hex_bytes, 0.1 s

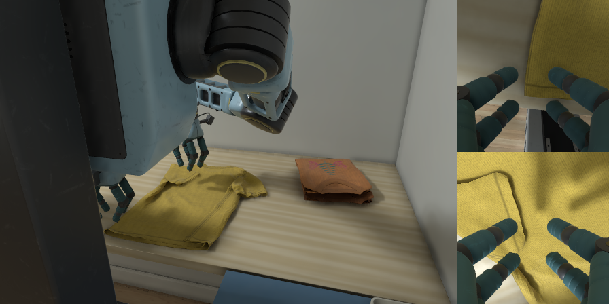R -118 390 881, 0 100 -1, 69 -1 -73, 26, tips 19 -21 131, 19 21 131, -19 21 131, -19 -21 131. L -283 416 665, -1 100 0, 99 1 -15, 26, tips 18 21 131, 19 -21 131, -19 -21 131, -19 21 131. Base. Camera 465, -1 38 93, 100 2 0

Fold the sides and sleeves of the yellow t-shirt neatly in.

81D7C08198068087AFC4F80080080080080080080080080080080080080880E8067F97FE827C46800800800800800800800800800800800800800800800
